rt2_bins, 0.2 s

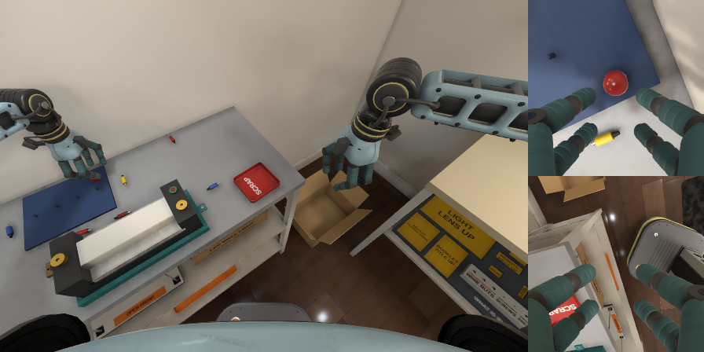R 413 -172 952, -4 10 -99, -94 -34 0, 34, tips 19 -25 131, 19 25 131, -19 25 131, -19 -25 130. L 505 500 855, 0 0 -100, 100 9 0, 33, tips 19 25 131, 19 -25 132, -19 -25 131, -19 25 131. Base. Head 0 55. Camera 125 1 1364, 57 0 -82, 0 -100 0

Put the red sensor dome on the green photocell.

0 128 128 128 128 128 128 178 128 128 128 128 128 128 128 128 128 128 128 128 128 128 114 128 128 128 179 128 128 128 128 128 128 128 128 128 128 128 128 128 128 128 128 128
